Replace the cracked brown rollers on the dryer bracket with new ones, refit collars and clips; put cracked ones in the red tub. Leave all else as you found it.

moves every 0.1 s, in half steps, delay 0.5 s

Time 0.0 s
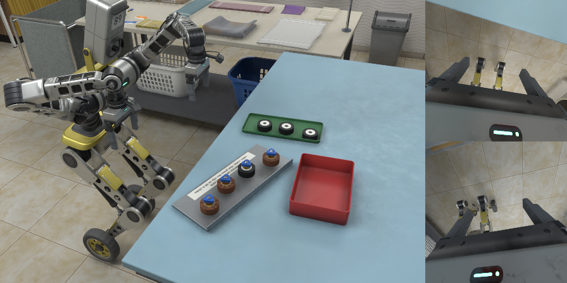C536 R419686518500600500459500409110e348639512 L480680580500600500460500409110e458638647

hold
R500496500 L500496500
R500486500e500486500 L500486500e500486500
R500472500e500470500 L500472500e500470500
R500460500e500460500 L500460500e500460500
R500450500e501456503 L500450500e499458497
R500450500e501456503 L498450499e499458497
R500454500e500458500 L498454499e498458499
R500458500e500458500 L500458500e500458500
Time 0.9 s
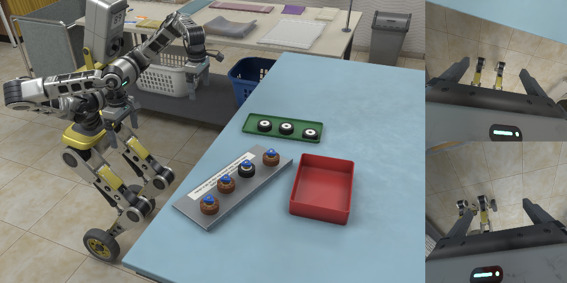C536 R419683518500600500459500409110e348636512 L480677580500600500460500409110e458634647

R500460500e500458500 L502460501e500458500
R500460500e500460500 L502462501e500458500
R500462500e500460500 L500462500e500460500
R500460500e500460500 L498460499e500460500
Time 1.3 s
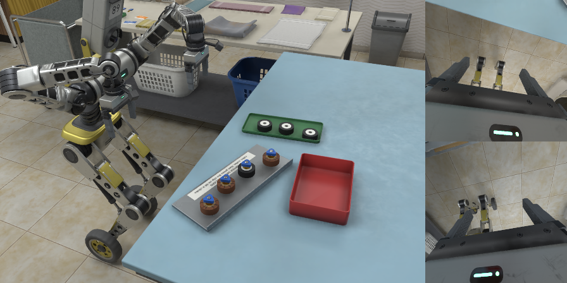C536 R419673518500600500459500409110e348629513 L480667580500600500459500409110e457628647

R500460500e500460500 L500460500e500460500
R500460500e500460500 L500460500e500460500
R500462500e500460500 L500460500e500460500
R500468500e499462497 L500466500e502462501
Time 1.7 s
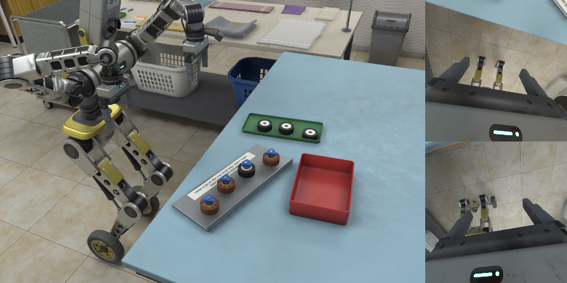C536 R419664518500600500459500409110e348620513 L480659580500600500460500409110e457618647

R500480500e500470496 L500480500e505468504
hold
L500500500
hold
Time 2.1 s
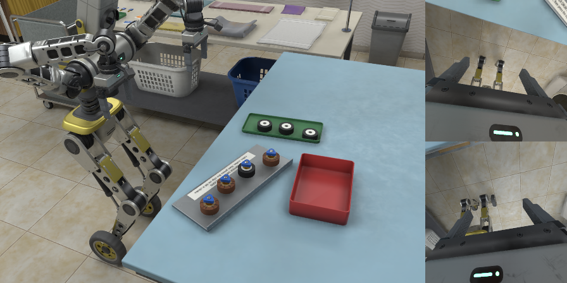C536 R419656518500600500459500409110e348611513 L480650580500600500460500409110e457610647

hold
L500498500
R500498500 B501500499
B506500492
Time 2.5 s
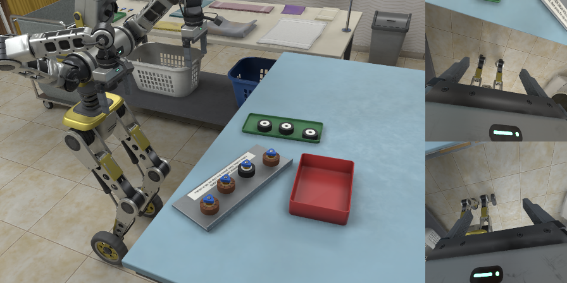C536 R419652518500600500460500409110e348605512 L480646580500600500460500409110e458603648

B513500480
B522499467
B530499455
R499502497 L500500496 B537498445
B542498437
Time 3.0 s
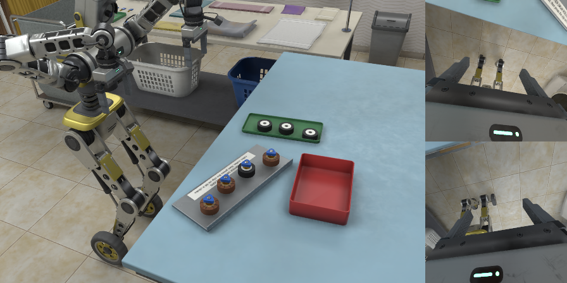C536 R419652518500600500459500409110e348605512 L480646580500600500459500409110e458603647

B546497430
B549497426
B551496424
B551496424
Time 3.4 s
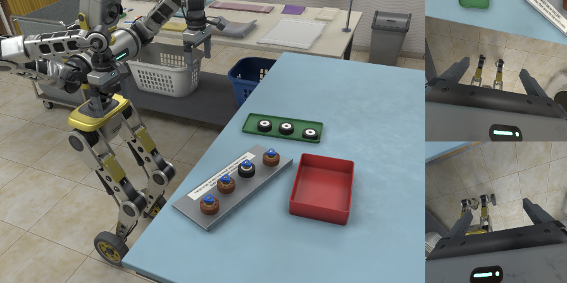C536 R417652510500600500451500413110e345605511 L483646566500600500451500413110e467603636

R498500499 B549496426
B546497431
B541498437
B536498446
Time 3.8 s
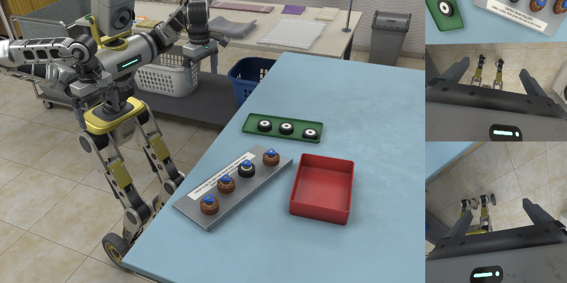C536 R408652491500600500432500427110e338605509 L486646530500600500432500426110e488603597

B529499456
R502498501 B522499467
L501500503 B514500479
B505500491
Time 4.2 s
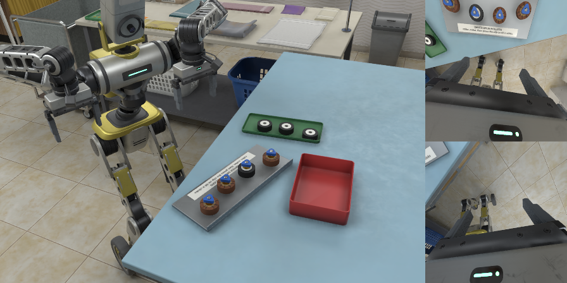C536 R397652476500600500418500443110e332605508 L481646497500600500418500443110e497603562

L503498504
hold
R500500500
hold
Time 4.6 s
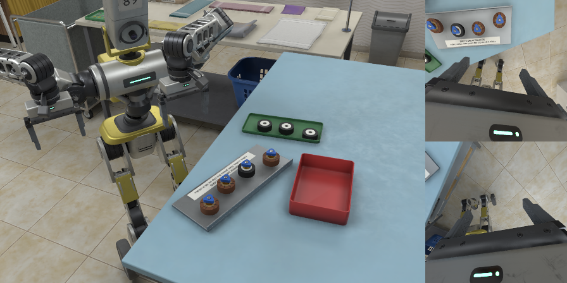C536 R389652469500600500412500453110e329605509 L475646480500600500412500453110e499603547

hold
hold
L508502493500486500460
L517504482500468500460
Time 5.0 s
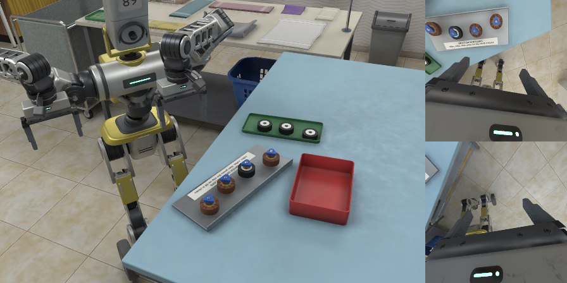C536 R388652469500600500411500454110e329605509 L474646479500600500411500454110e500603545

L528514473500450500460
L536526466500438500472
L537546462500434500500
L535566463500436500500
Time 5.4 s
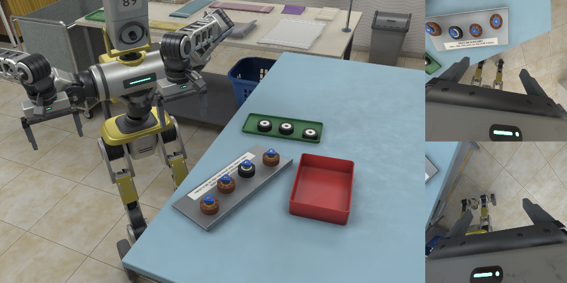C536 R388652468500600500411500454110e329605509 L474646478500600500412500453110e500603545

L529582472500446500500e508528482
L523592480498460499500e515526487
L516594485498472499500e517528488
L511594490500482500500e515530487
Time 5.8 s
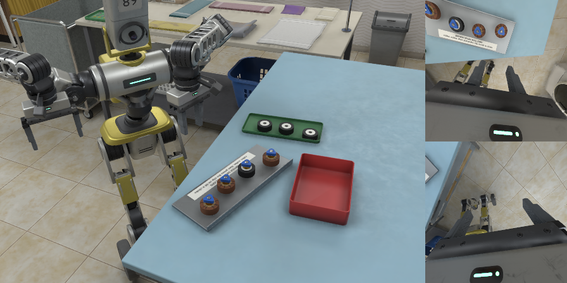C536 R388652468500600500411500454110e329605509 L482652471500600500441500419046e498608540

L508592493500488500500e519538487
L504588495e523542489
L501570498500498500500e517534492
L500546500
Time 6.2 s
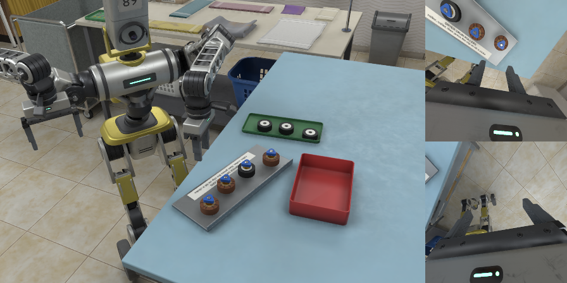C536 R388652468500600500411500454110e329605509 L486669466500600500468500405046e500613537

L500524500
L500512500
hold
L500502500
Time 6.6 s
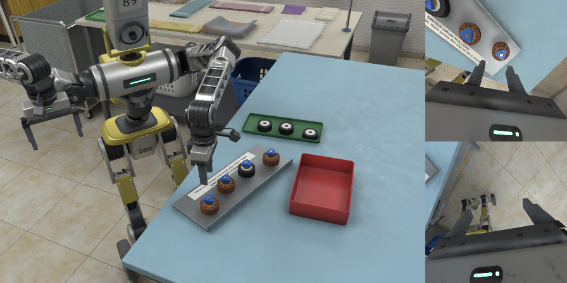C536 R388652468500600500411500454110e329605509 L488688465500600500476500403046e504621534

hold
hold
hold
L503516493
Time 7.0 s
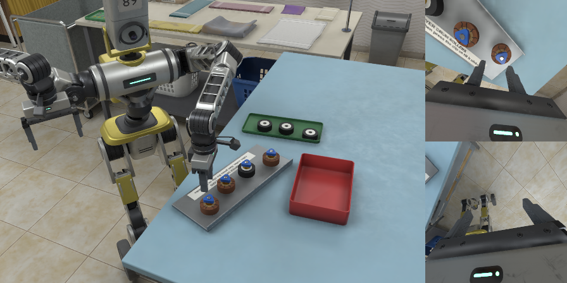C536 R388652468500600500411500454110e329605509 L488693465500600500476500403046e505624533

L505536485
L505548485
L503548488
L503536493
L502522496
L500508500498500499500
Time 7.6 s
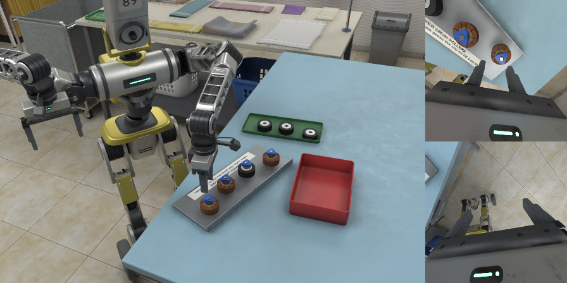C536 R388652468500600500411500454110e329605509 L488696464500600501476501403046e505627532

hold
hold
L500500500500500500460
L500500500500500500460
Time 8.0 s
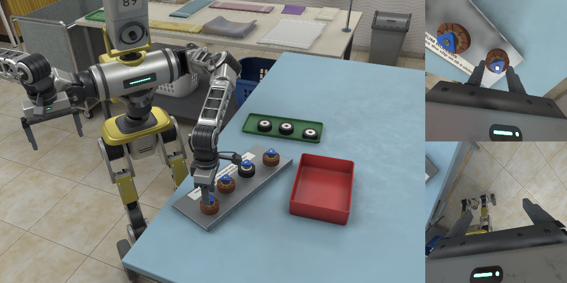C536 R388652468500600500411500454110e329605509 L489704462500600501476501403046e504632530

L500500500500500500460
hold
L500500500500500500463
hold
hold
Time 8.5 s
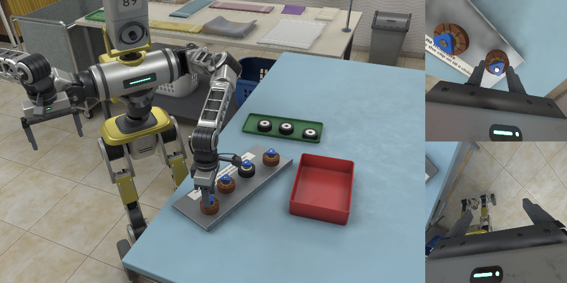C536 R388652468500600500411500454110e329605509 L489705462500600500476500403046e504632530

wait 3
L500488500
L500474500
L497460507
L490450522
L476478551
L469500572e528450540
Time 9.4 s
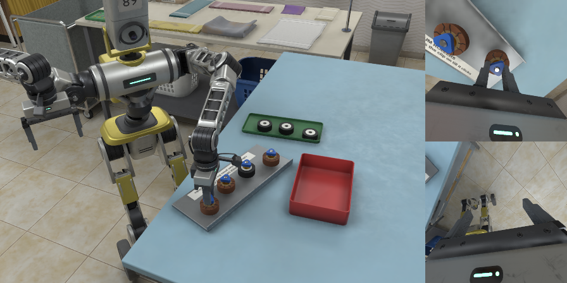C536 R388652468500600500411500454110e329605509 L489705462500600500476500403027e504632530

L469534572e522470528
L476566555e522508510
L487580532e521536497
L494570513
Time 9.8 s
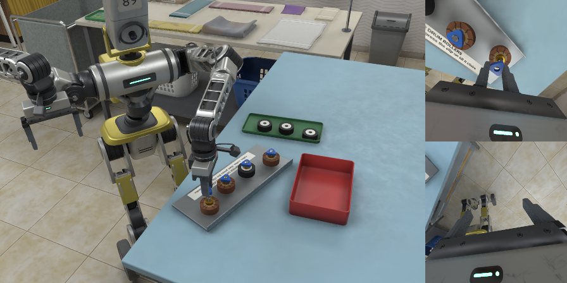C536 R388652468500600500411500454110e329605509 L487698465501600499476499403027e505627532

L496546503
L500526500500502500519
L500510500
hold
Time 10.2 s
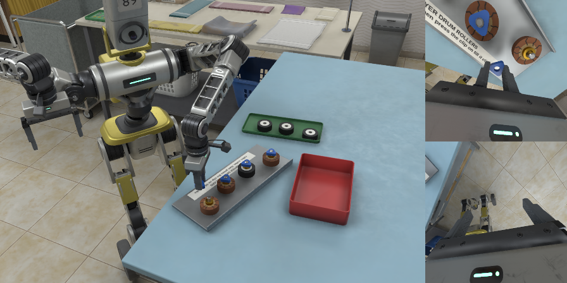C536 R388652468500600500411500454110e329605509 L482707479501600500476500403027e511622538

L500500500
hold
hold
L500482500
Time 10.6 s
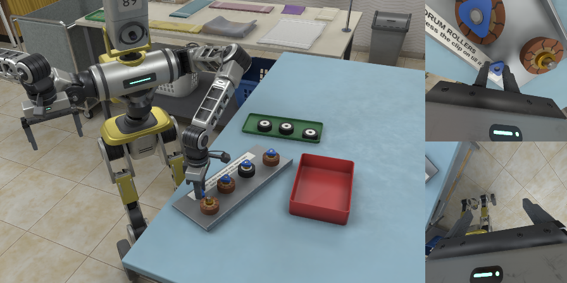C536 R388652468500600500411500454110e329605509 L481716479500600500476500403046e512628536

L501460498
L504436491
L509426480
L519436456
L527460433500500500494
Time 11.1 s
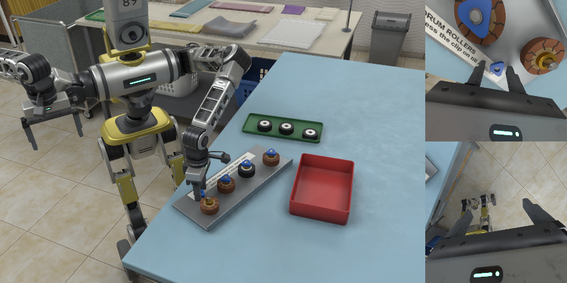C536 R388652468500600500411500454110e329605509 L481716479500600500475500403046e512628536

L529492428
L527518438
L516534461
L507540486
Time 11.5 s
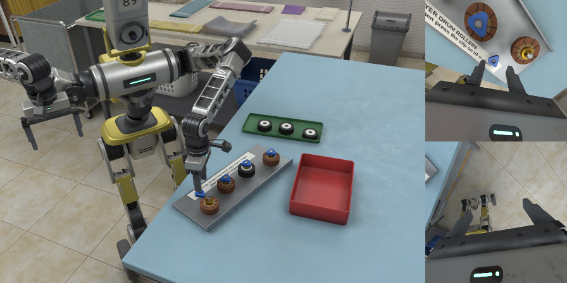C536 R388652468500600500411500454110e329605509 L484701474500600500475500403046e511624537

L502532496
L500520500
hold
hold
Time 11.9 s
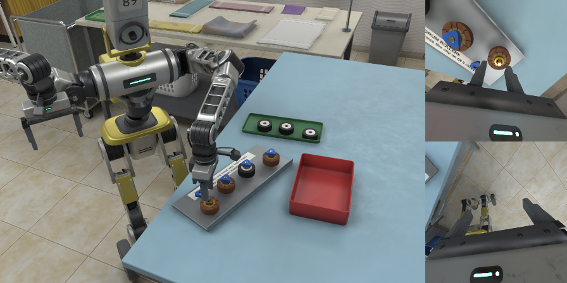C536 R388652468500600500411500454110e329605509 L488702462500600500475500403040e506631531

hold
L500500500500498500460
hold
hold
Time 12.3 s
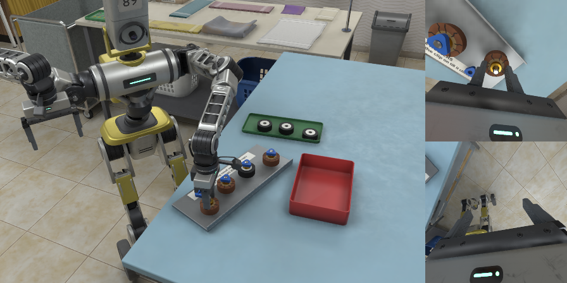C536 R388652468500600500411500454110e329605509 L489707461500600500475500403040e505635529

hold
hold
hold
L500482500e496486503
L500466500e496478505
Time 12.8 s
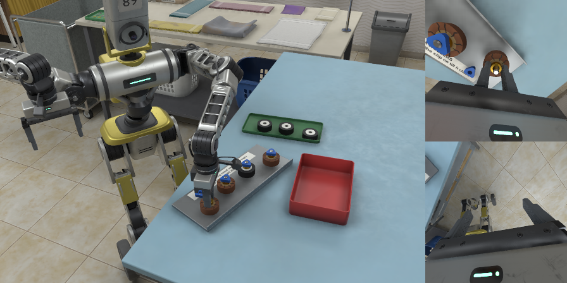C536 R388652468500600500411500454110e329605509 L489708461500600500476500403023e505635529

L493454501e496476505
L480456504e493474506
L449470514
L424496520
L428534517
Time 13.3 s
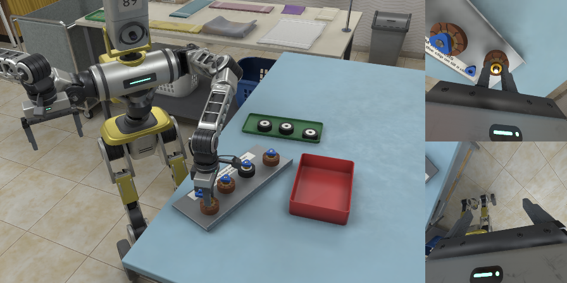C536 R388652468500600500411500454110e329605509 L489705461500600500476500403022e505634530

L448566513
L470578508
L488570503
L497546501
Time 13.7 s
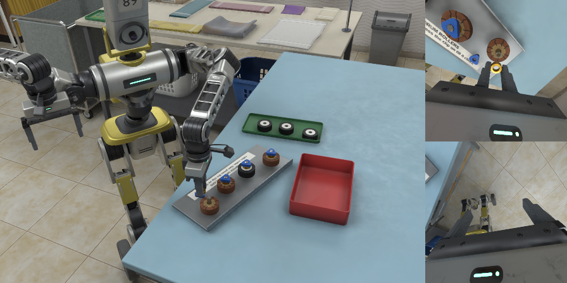C536 R388652468500600500411500454110e329605509 L479698464501600500476500403022e502628530

L500524500500502500517
hold
L500502500
hold
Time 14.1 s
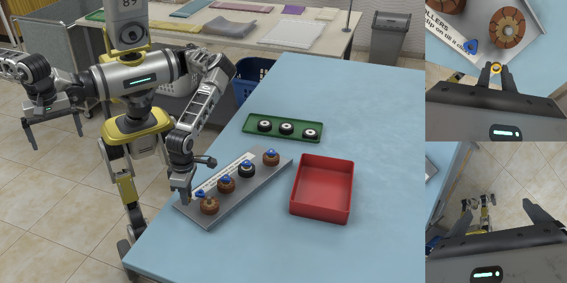C536 R388652468500600500411500454110e329605509 L471713466500600500476500403022e500634528

hold
hold
L500480500
L503454499e498470508
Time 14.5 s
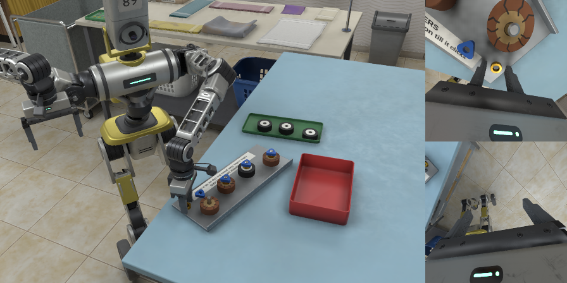C536 R388652468500600500411500454110e329605509 L471716466500600500475500403039e500636527

L515428496498498495500
L530420492497500488500
L552440487495500478500
L569472484492500470534
L568510483494500471500e499506497
L553536485496500476500e500524491
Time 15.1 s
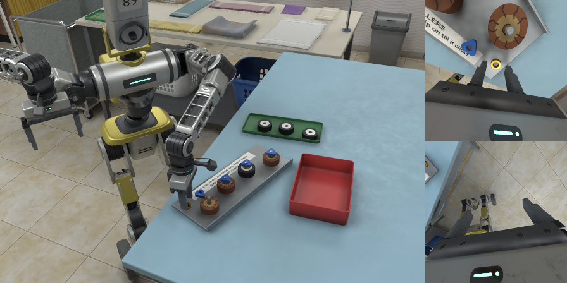C536 R388652468500600500411500454110e329605509 L473707465502600499476500403039e500630529

L530550492498500486500e501530489
L510550498498500495500e506532492
L502536501e509526495
L500520500e508520497
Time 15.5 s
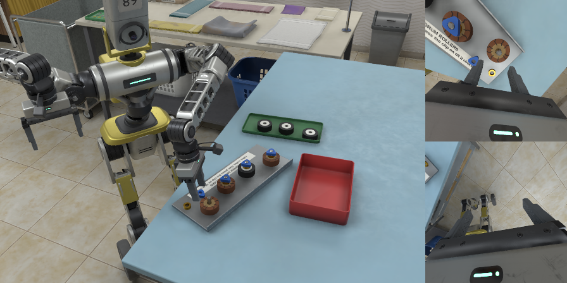C536 R388652468500600500411500454110e329605509 L484699462518598495476499403069e499625530

L500508500
hold
hold
L500500500500500500460
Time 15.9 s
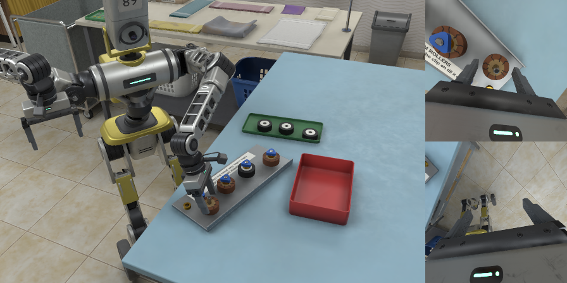C536 R388652468500600500411500454110e329605509 L489710461527596493476500403073e500633528

L500500500500500500460
L500500500500500500460
L500500500500500500490
L500500500500500500490
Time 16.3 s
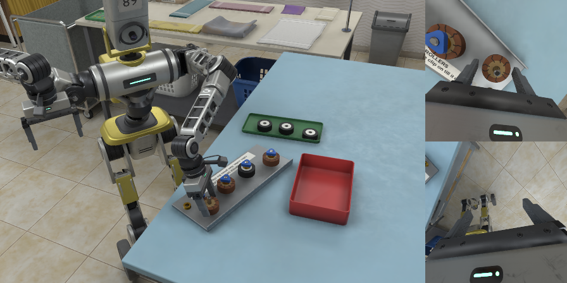C536 R388652468500600500411500454110e329605509 L489711461527596493476500403073e501634528

L500500500500500500490
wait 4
L500482500
L500464500
L498450499
L500446500
L508444502
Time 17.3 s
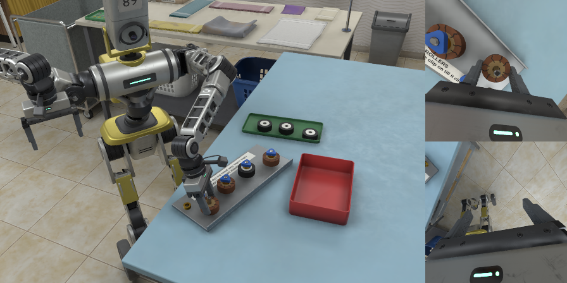C536 R388652468500600500411500454110e329605509 L489711461527596493476500403056e501634528

L521448503
L545462508
L572478512500502500500
L593490515500504500500
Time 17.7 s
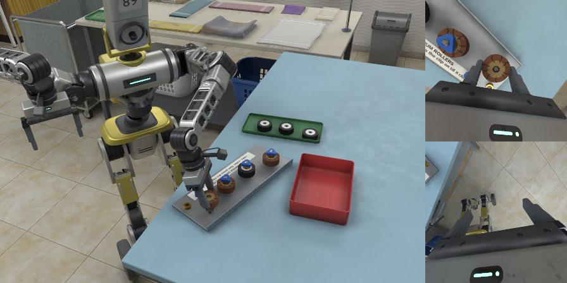C536 R388652468500600500411500454110e329605509 L489703461527596493476500403056e501631529

L601496516
L602500517500502500500
L602500517e541502530
L602500517501502498500
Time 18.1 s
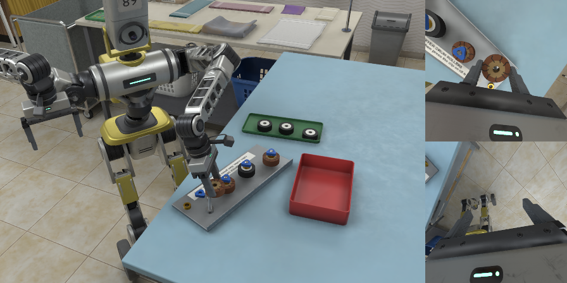C536 R388652468500600500411500454110e329605509 L496693462527596493476500403056e504626532

L602498517501504498500
L604500518500504500500
L602500517
L602502517500502500500
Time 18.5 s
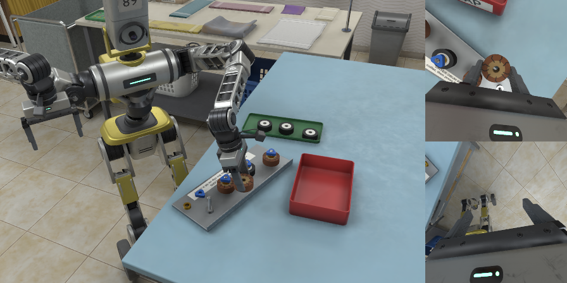C536 R388652468500600500411500454110e329605509 L521693466526596493473500404056e517626540

L599504515
L590522516499502497500
L574540512499502497500
L545562508500502500500
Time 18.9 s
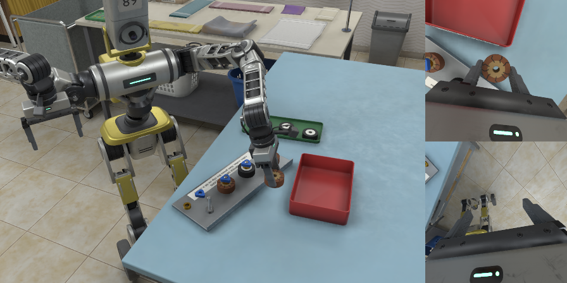C536 R388652468500600500411500454110e329605509 L541693469526596492471500404056e523628544

L515576500
L501574498
L499560497
L500538500
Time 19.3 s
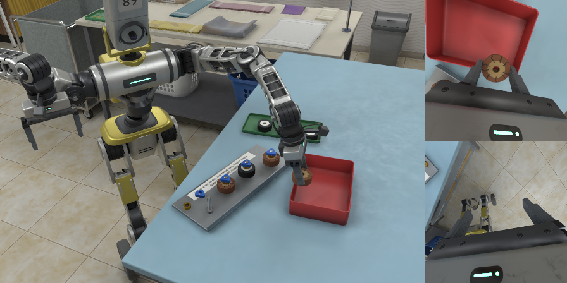C536 R388652468500600500411500454110e329605509 L563697473526596492470500405056e528637546

L500520500500500500514
L500508500
L498502499
hold
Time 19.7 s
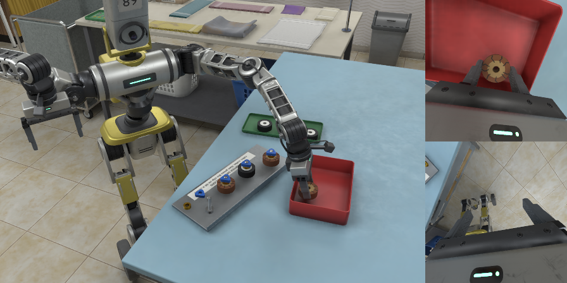C536 R388652468500600500411500454110e329605509 L565711473526596492469500405056e528644545

hold
hold
L500478500
L500454500
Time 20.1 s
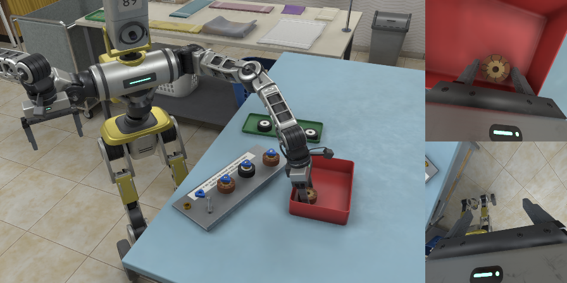C536 R388652468500600500411500454110e329605509 L565716473526596492469500405070e528647544

L500428504
L503416517
L510430549500498504500
L516458583503498508500
L521482602504498511500
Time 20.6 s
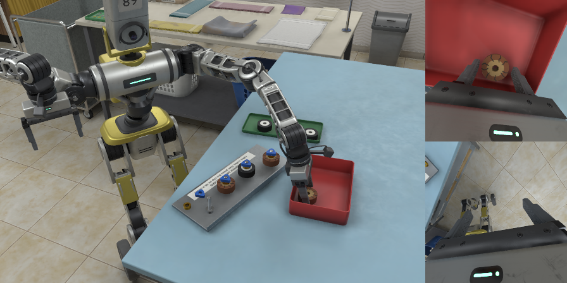C536 R388652468500600500411500454110e329605509 L565712472526596491469500405070e528646544

L521492607504496511504
L520498609504496511500
L520502609504496511500
L522502609504496511500e527520599
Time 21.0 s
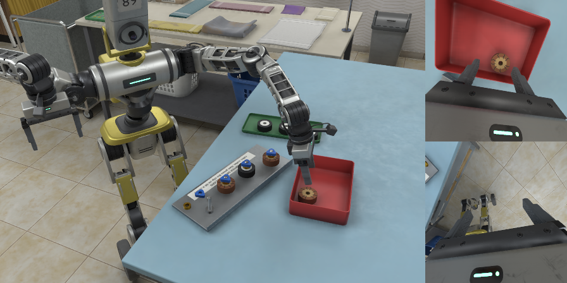C536 R388652468500600500411500454110e329605509 L567697480524597492470499405070e531636551

L522500609503496512500
L522500609503496512500
L521502607504498511500
L521506607504498511500
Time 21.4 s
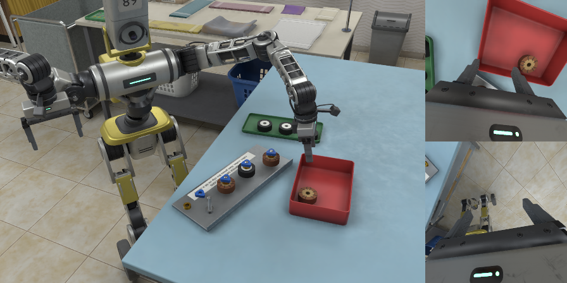C536 R388652468500600500411500454110e329605509 L572696506516599495472500404070e543633578

L521510607504496511500
L520520600502496510500
L517532585503498508500
L510534555
